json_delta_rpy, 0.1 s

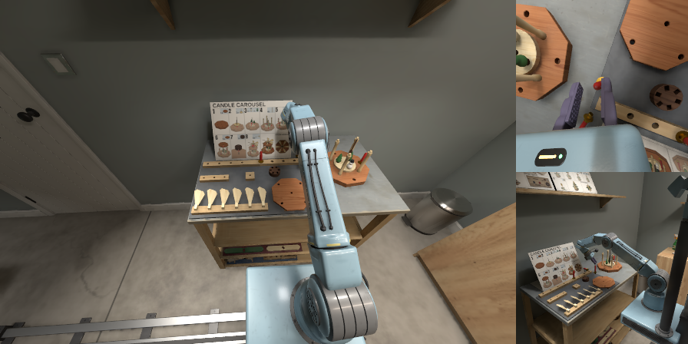R 628 -63 121, -54 -31 -78, -50 87 1, 29. Base. Camera 19 181 661, 68 -3 -73, -5 -100 0

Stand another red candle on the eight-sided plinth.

{"arm": {"position": {"x": -0.2, "y": 0.4, "z": -0.5}}}
